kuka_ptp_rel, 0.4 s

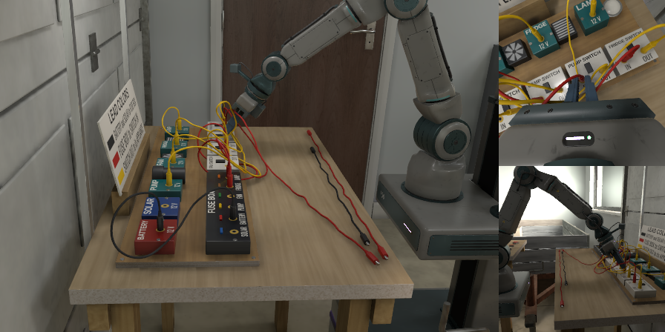R joints -10 19 -25 111 7 17 4, 617 -130 856, 53 -21 -82, -36 -93 0, 11. Torso joints 330. Base. Camera 672 1223 1266, -8 -93 -36, -100 7 3

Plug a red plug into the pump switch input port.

PTP_REL {A1 1.04, A2 1.13, A3 1.10, A4 0.49, A5 0.78, A6 -1.60, A7 -0.64}
GRIP(0.2)
